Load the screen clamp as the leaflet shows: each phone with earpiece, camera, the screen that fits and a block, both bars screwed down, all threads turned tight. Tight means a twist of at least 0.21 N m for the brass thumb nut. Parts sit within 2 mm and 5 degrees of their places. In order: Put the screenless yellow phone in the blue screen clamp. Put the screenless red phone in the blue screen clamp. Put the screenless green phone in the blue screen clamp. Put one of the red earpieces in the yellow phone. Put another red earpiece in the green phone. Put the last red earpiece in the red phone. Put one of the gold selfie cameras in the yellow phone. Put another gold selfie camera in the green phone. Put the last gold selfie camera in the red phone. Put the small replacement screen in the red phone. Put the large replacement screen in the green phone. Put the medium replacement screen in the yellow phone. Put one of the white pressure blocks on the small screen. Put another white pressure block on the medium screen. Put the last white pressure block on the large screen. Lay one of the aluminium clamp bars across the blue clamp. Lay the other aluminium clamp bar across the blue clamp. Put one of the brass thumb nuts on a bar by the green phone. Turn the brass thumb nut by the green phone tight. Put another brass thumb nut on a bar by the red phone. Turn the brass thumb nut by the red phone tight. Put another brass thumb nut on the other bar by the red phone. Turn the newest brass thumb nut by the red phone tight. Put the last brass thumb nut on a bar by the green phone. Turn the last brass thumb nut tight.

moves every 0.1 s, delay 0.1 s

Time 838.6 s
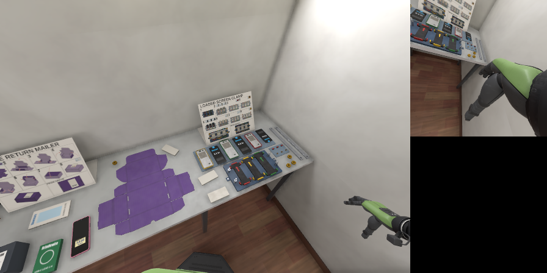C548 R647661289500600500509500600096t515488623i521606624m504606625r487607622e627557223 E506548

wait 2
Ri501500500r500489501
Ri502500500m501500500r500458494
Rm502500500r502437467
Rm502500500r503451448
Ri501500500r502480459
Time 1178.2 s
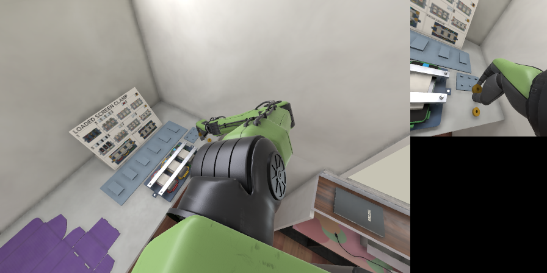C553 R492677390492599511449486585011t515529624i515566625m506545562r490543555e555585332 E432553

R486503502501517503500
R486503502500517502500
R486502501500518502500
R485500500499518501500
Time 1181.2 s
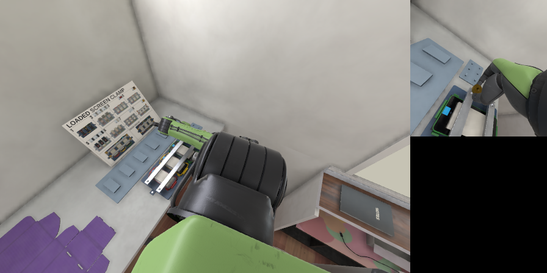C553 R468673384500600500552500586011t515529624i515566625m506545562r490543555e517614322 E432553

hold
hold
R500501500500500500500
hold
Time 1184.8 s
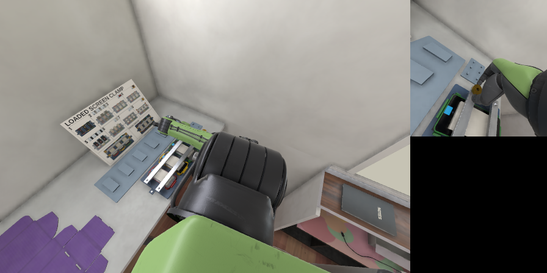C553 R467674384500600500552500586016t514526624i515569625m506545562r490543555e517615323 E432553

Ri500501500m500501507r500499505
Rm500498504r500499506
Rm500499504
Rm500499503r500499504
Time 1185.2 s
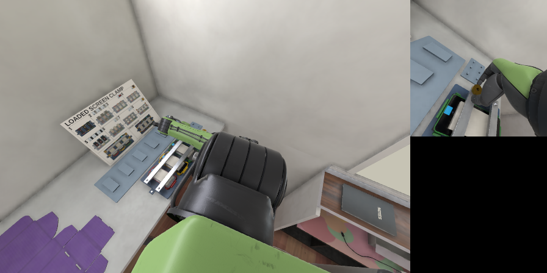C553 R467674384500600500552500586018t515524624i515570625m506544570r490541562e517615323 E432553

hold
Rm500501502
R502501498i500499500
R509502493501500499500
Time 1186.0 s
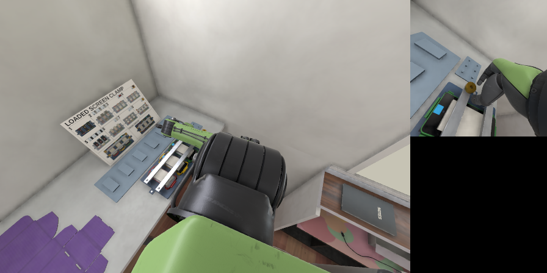C553 R472675384503600501552498585018t515524624i515569625m506543574r490540566e520614322 E432553

R476500519499499504500t500501500
R474499512500499506500t507505500
R479499503500500505500t510511500
R485501488499500504500t505508499
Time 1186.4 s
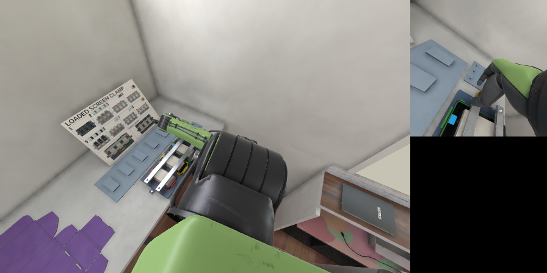C553 R464675390498600500551502586020t514522625i515569625m506543574r490540566e513614324 E432553

R493500478t501502500
R505499476500500500500t499499500
R516499480501500497500
R524501485501501495500
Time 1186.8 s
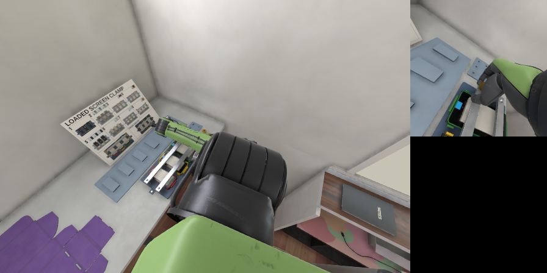C553 R462674382495600499551503586018t516525624i517572626m506544574r490540566e514616322 E432553

R529502489501502494500
R524500500501501495500i498487498
R515498514501501496500
R503501521500501497500i500499500
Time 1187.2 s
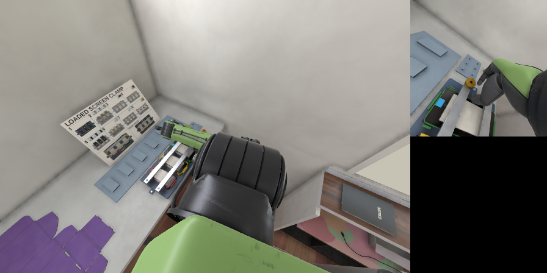C552 R472674382502600501552498586016t515524624i515568625m506544574r490540566e521615322 E432553

R491502521499500500500
R480500519499499503500i500502500
R473498513500499506500i500501500
R474498505500500506500t509508500
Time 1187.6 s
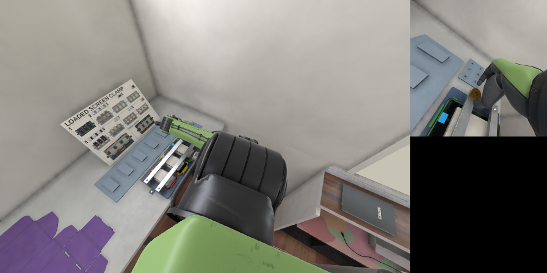C552 R468675388501600499551500586026t506516624i515569625m507544574r490540566e515614324 E432553

R481500495499500504500t509511499
R490501484499500503500t502503500
R501499478500500501500
R515499476501500498500t498498500
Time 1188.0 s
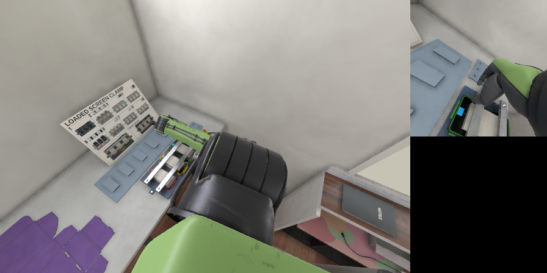C553 R461675385495600498551504586016t517526624i515569625m506544574r490540566e512615322 E432553

R523500481501500496500
R528502487501502494500t499499500i499495499
R523501495501502496500i499487499
R515499510501501496500i500490499
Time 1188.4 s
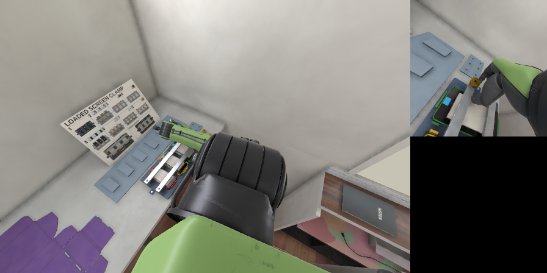C553 R470675379500600500552500586019t515524624i516572626m506544574r490540566e520616320 E432553

R506500521i499498500
R494501524i499501500
R485501520499500502500
R477498515500500505500i500501500
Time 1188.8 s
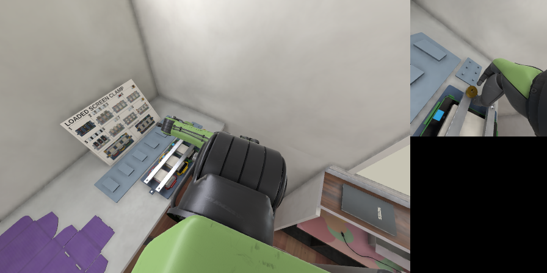C553 R471675386503600500552498585021t509520624i515568625m506544574r490540566e519614323 E432553

R475498508500499506500t509507500
R478499497499499505500t510511500
R485501485499500504500
R496499480t500501500
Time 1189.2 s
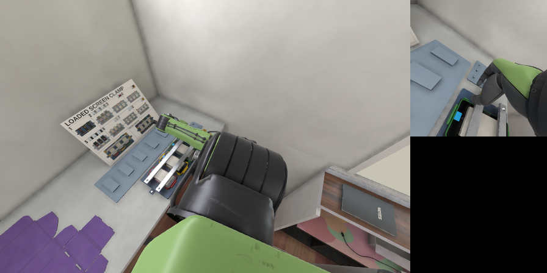C553 R462675387496600499551503586016t516525624i515569625m506544574r490540566e512614323 E432553

R508499480500500499500t498499500
R520500481501500496500t498498500
R528502486501501494500
R532503493501502493500i498494499
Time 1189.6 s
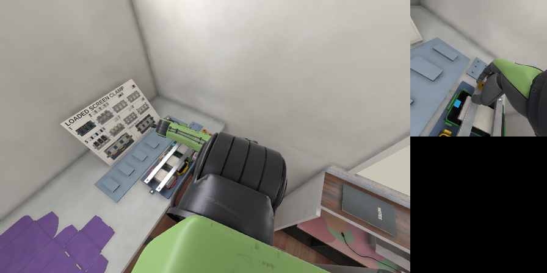C553 R465674381497600500550502586022t515525624i518579627m506544574r490540566e517616320 E432553

R522500499501502496500i499488499
R510498503i499496499
Ri499500500
hold
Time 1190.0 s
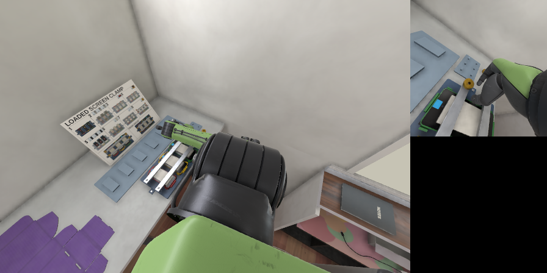C553 R472675381502600501552498585017t515524624i515568625m506544574r490540566e522615322 E432553

hold
R502499507500500499500
R500499516
R489500523500500501500
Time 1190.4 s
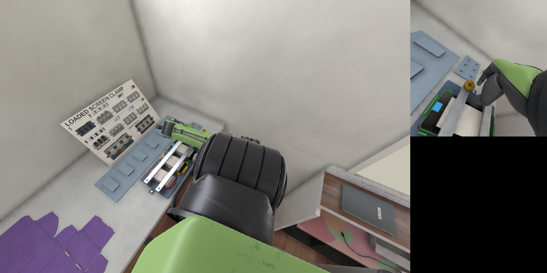C553 R473675383503600501552498585017t515524624i515569626m506544574r490540566e521615322 E432553

R478500522499499504500
R474499514499499505500t505503500
R477498506500499505500t510510500
R484500493500500504500t508511499
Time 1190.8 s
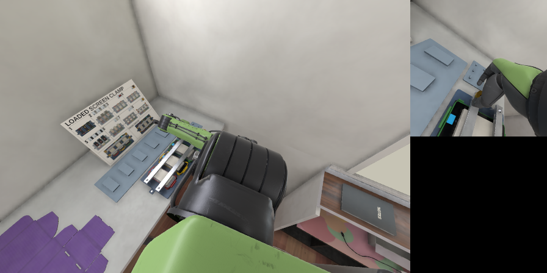C553 R465675390498600499552501586021t513520625i515569626m506544574r490540566e513614324 E432553

R490500481499500503500t502503500
R501499475500500501500t500499500
R513499477500500498500
R521500484501501496500
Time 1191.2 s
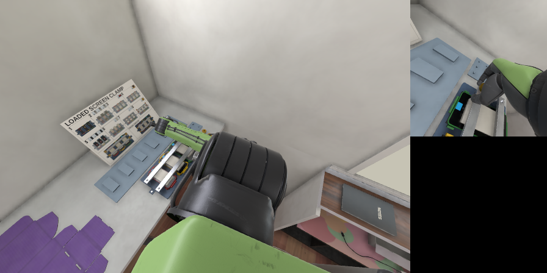C553 R462674383495600499551503586017t516525624i516571626m506544574r490540566e514615322 E432553

R529502487501502494500i499496499
R527501496501502494500i499488498
R519499510501501495500i499489498
R506500520i499498500
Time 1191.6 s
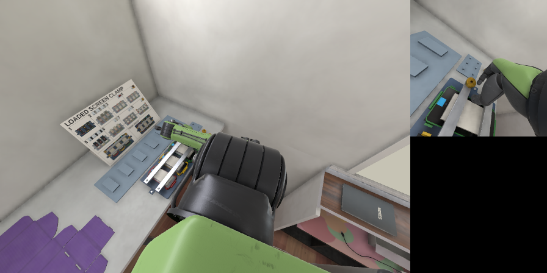C553 R472674381502600501552498585017t515524624i516569625m506544574r490540566e521615321 E432553

R494502521
R483500519499500503500i500502500
R474498516500499506500i500501500
R473498508500499506500t508506500
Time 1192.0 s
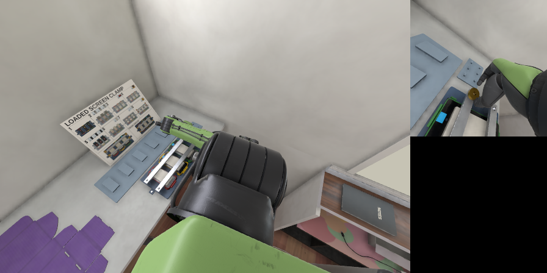C553 R469675388501600500552500585024t506517624i515569625m506544574r490540566e516614324 E432553

R478499498499500505500t510511500
R487501486499500503500t504505500
R496499480t501500500
R512499477500500499500t499499500
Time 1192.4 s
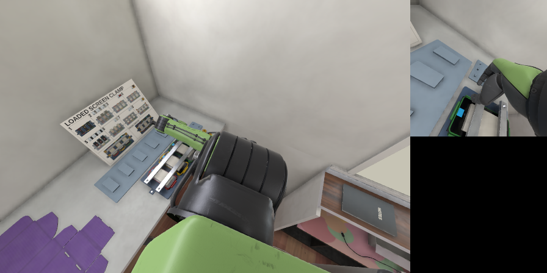C553 R461675385495600498551504586016t517526624i515569625m506544574r490540566e512614322 E432553

R523500478501501496500t498499500
R527502486501501495500t499499500
R525502492501502495500i497488499
R517499505501501496500i500488499
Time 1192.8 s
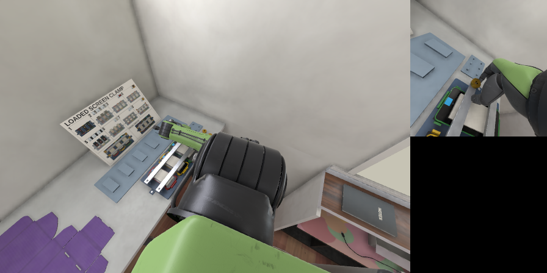C553 R469675379499600500551500586019t515525624i515574626m506544574r490540566e520616320 E432553

R510499518501501496500i500496499
R498501524500500498500i500501500
R487501523499500501500
R479499516499500504500
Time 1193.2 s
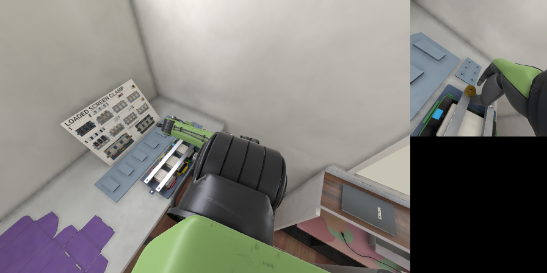C553 R472675386503600500552498585019t511522624i515568625m506544574r490540566e520614323 E432553

R475498511500499506500t508505500
R476499501500499506500t510511500
R482501488499500504500t506509499
R493500480t501502500
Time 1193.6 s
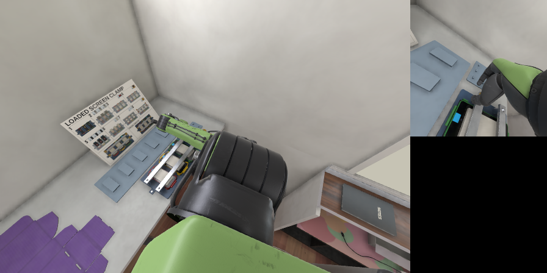C553 R462675388496600499551503586017t516525624i515569626m506544574r490540566e512614323 E432553

R504499479500500500500t499499500
R517499481501500497500
R526501484501501495500
R532502491501502493500t499499500i498495499
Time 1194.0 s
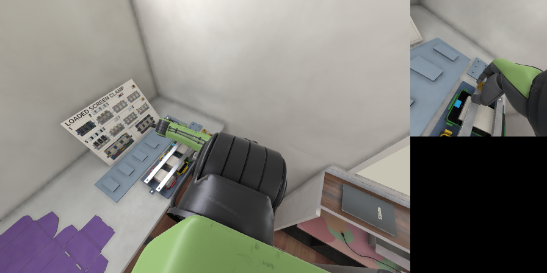C553 R464674381496600500550502586021t516525624i518578627m506544574r490540566e516616321 E432553

R525501497501501495500i498488498
R512498503
Ri500499500
hold
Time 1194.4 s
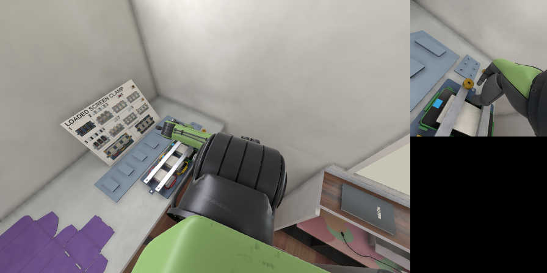C552 R472675381502600501552498586017t515524624i515568625m506544574r490540566e522615322 E432553

Ri500501500
R501499501
R502499507500501499500
R500499516
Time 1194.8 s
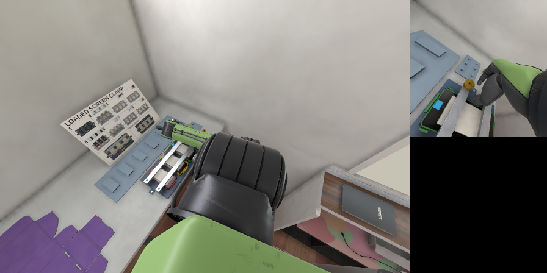C553 R472675381502600501552498585017t515524624i515569625m506544574r490540566e522615322 E432553

R490500522500500501500
R480500521499499503500
R475499514499499505500t505503500
R477499508500500505500t510509500
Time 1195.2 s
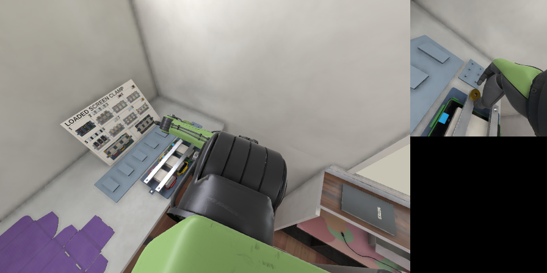C552 R467675389501600499552500586026t506515624i515569625m506544574r490540566e515614324 E432553

R483500496500500504500t509511499
R488500483499500504500t503504500
R496499478500500502500t499500500
R506499480500500500500t498498500
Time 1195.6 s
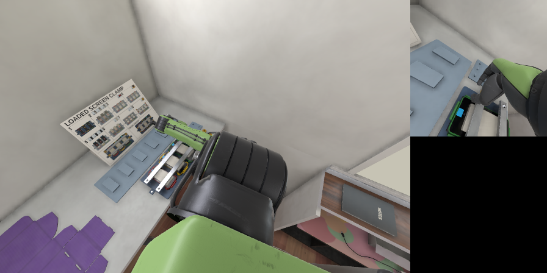C553 R461675385495600499552504586015t517526624i515569625m506544574r490540566e512615322 E432553

R517500483501500497500
R527502485501501495500
R531502491501502493500i498495499
R524500499501501495500i499488499
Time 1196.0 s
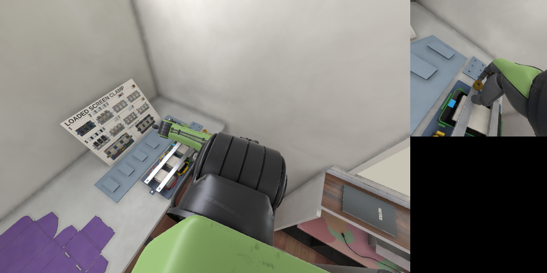C553 R469675379499600500551500586021t515524624i516577626m506544574r490540566e520615320 E432553

R512498512501501496500i499494500
R503501520i499499500
R489502523499500500500
R480500521499500503500i500501500
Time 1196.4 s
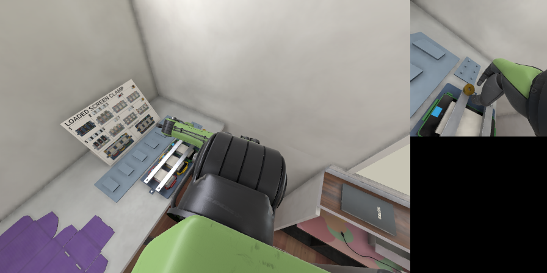C553 R473675385504600501552497585018t514523624i515568625m506544574r490540566e521614322 E432553

R476498514500500506500i500501500
R478498508500500505500t510509500
R482500496499499504500t508512500
R487501484499499503500t503505500
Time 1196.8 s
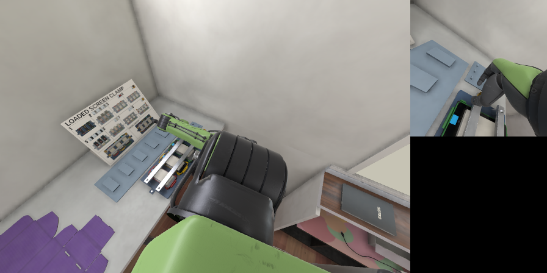C553 R464675390497600499552502586018t515523624i515569625m506544574r490540566e512613324 E432553

R496499478t499500500
R506499480
R517500482501501497500
R527502485501501495500t500499500
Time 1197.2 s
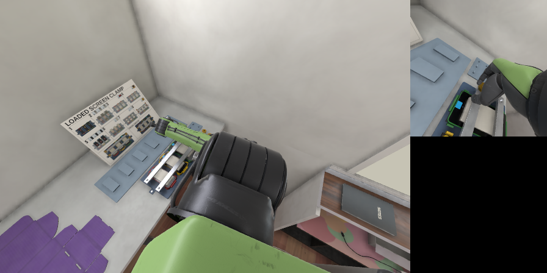C553 R462674382495600500551503586018t515525624i517572626m506544574r490540566e514616322 E432553

R531502491501502493500i497494499
R524500498501502495500i498487499
R511498504501501497500i500494499
Ri500499500
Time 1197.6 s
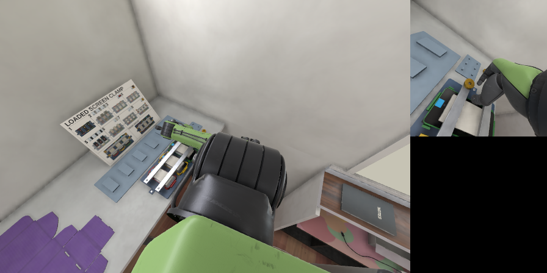C552 R472674381502600501552498585016t515525624i515568625m506544574r490540566e521615322 E432553

Ri500501500
Ri500502500
R501499500i500501500
R502499507500500499500
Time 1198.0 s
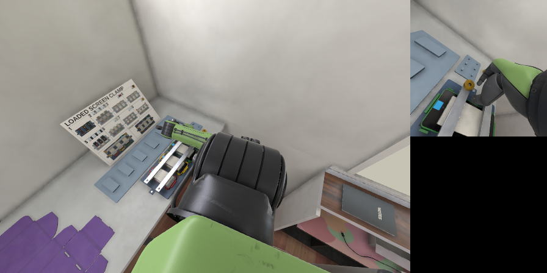C553 R473675381503600501552498585017t515524624i515569625m506544574r490540566e522615321 E432553

R500500516
R490500521500500501500
R480500520499500504500
R475498514499499505500
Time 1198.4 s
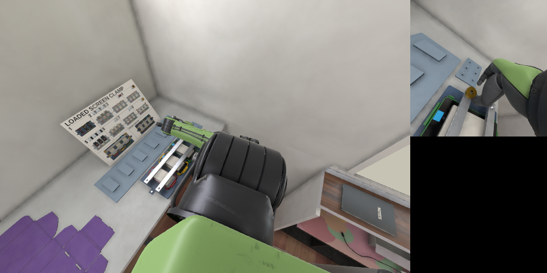C553 R471675387503600500552499585021t508520624i515569625m506544574r490540566e518614323 E432553

R477498508500499505500t509508500
R482500496500500504500t508511499
R487501484499500504500t503504500
R496499479t500500501
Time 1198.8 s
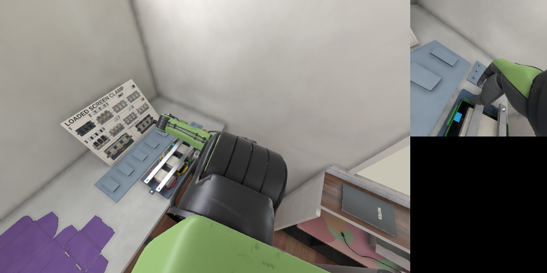C553 R462675387496600499551503586016t516525624i515569625m506544574r490540566e512614323 E432553

R506499480500500499500t499499500
R518500482501501497500t499499500
R527502484501501495500
R531502490501502493500i497494499
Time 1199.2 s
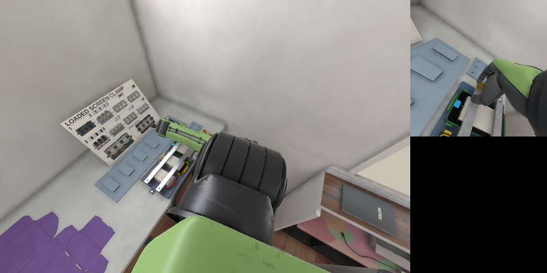C553 R465674381496600500551502586021t516525624i518578627m506544574r490540566e517616320 E432553

R526501498501502494500i497487498
R513498512501501496500
R503501520i500499500
R489501524499500500500i500501501
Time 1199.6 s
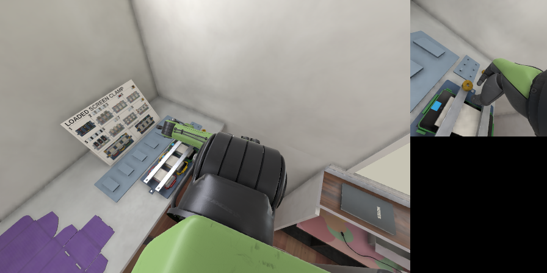C552 R473675383503600501552497585016t516524625i515568625m506544574r490540566e521615323 E432553

R480500521499500503500
R476498514500500506500
R475497507500500506500t510506500
R479499497500500505500t512511500
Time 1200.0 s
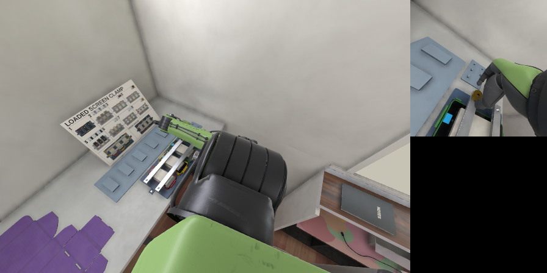C552 R465675389499600499552501586025t506516624i515569626m506544574r490540566e513614325 E432553

R486501486499500503500t509507499
R497500479t504501500
R507498480500500500500t500499501
R518500481501500497500t498498501
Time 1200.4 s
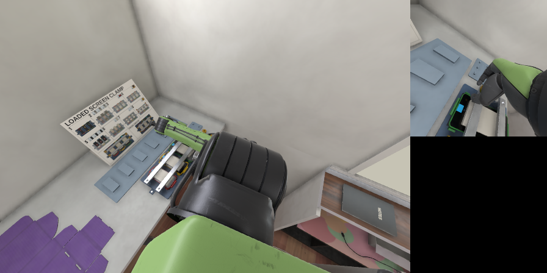C553 R462675383495600499552504586016t517526624i515569626m506544574r490540566e513615322 E432553

R526502484501501495500
R532503491501502493500i496497499
R534503497500503493500i493496498
R529503500500500493500i492496498
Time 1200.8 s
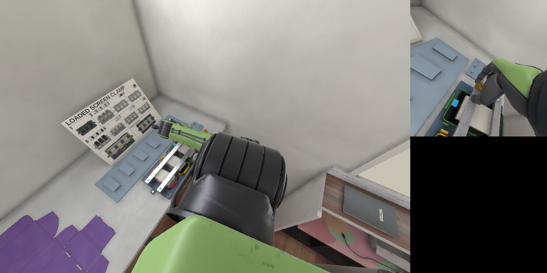C553 R468674380497600502549500587019t515524625i522572627m506544574r490540566e523615319 E432553

R510501501500495498500i495492498
R491499507499490498500i500499500
R482502509498489497500
R485501507498488497500
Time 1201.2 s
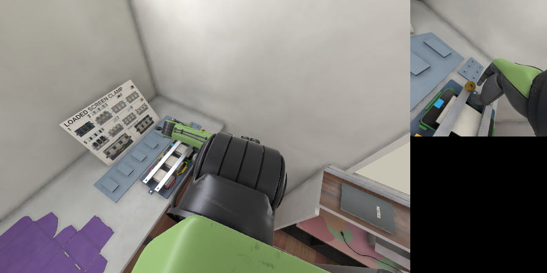C553 R469675383503600500541499591017t515524625i515569625m507544574r490540566e521615322 E432553

R493500503499489498500
R499499500500493499500
hold
R500500501
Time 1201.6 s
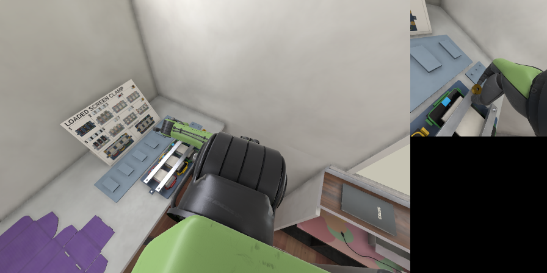C553 R467675384506600499529499596017t515524625i515569625m507544574r490540566e519615322 E432553

hold
hold
hold
R501500499
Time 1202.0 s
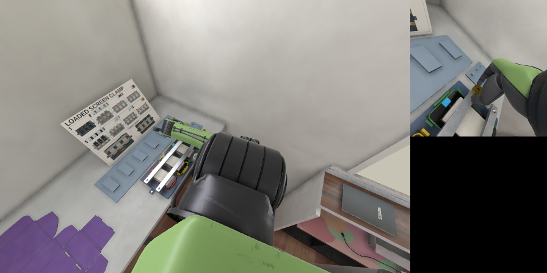C553 R467675384506600499529499596017t515524625i515569625m507544574r490540566e520614322 E432553

hold
hold
hold
hold
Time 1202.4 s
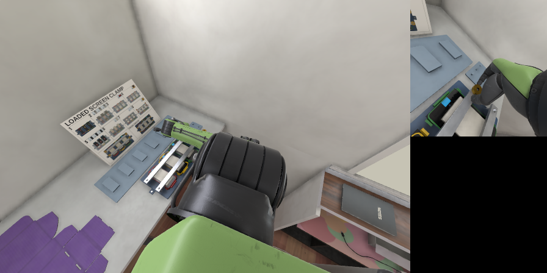C553 R467675384506600499529499596017t515524625i515569625m507544574r490540566e520614322 E432553

Rt500506500i500495500
hold
R500500500t500506500i501495500
Rt500507498i501493498
Rt502521493i503479493m500500498r500501498
Rt504533486i506468486m500500497r500500497
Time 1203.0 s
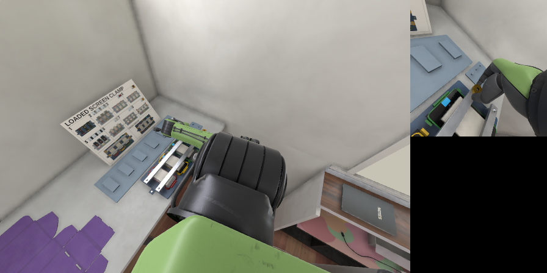C553 R467675384506600499529499596010t515529625i515565625m507544573r490540566e520614322 E432553

Rt505537483i507464483m500500497r500500497
Rm500500497r500500497
Rm500500497r500500497
Rm500500497r500500497
Rm500500497r500501497
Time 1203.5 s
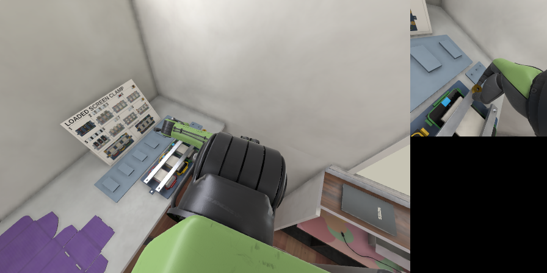C553 R467675384506600499529499596009t514530624i515565625m507544569r490540561e520614322 E432553

hold
Rm500500497r500501497
hold
hold
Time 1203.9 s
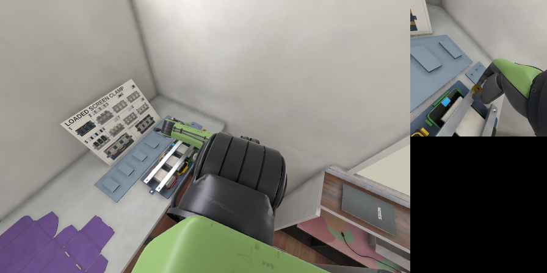C553 R467675384506600499529499596009t514530624i515565625m507544566r490541558e521614322 E432553

Rm500501498r500501499
hold
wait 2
R500500500500505501500
R500500500501508503500
